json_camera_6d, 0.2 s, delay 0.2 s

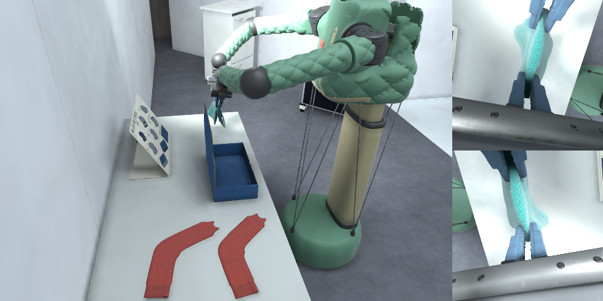R -56 -294 1940, -8 96 26, -98 -3 -20, 10. L -41 -248 1864, -17 64 75, 98 3 20, 10. Base. Camera 1013, 0 -84 -55
{"right": {"position": [-0.056, -0.294, 1.940], "rotation": [0.190, 0.268, -0.944, -0.979, -0.027, -0.204], "gripper": 0.010}, "left": {"position": [-0.041, -0.248, 1.864], "rotation": [-0.112, -0.765, 0.634, 0.978, 0.027, 0.205], "gripper": 0.010}, "base": [0.000, 0.000, 0.000]}

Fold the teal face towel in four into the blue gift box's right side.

{"right": {"position": [-0.022, -0.270, 1.847], "rotation": [0.222, 0.276, -0.935, -0.952, -0.146, -0.269], "gripper": 0.005}, "left": {"position": [-0.009, -0.223, 1.770], "rotation": [-0.068, -0.757, 0.649, 0.953, 0.143, 0.267], "gripper": 0.006}, "base": [0.000, 0.000, 0.000]}
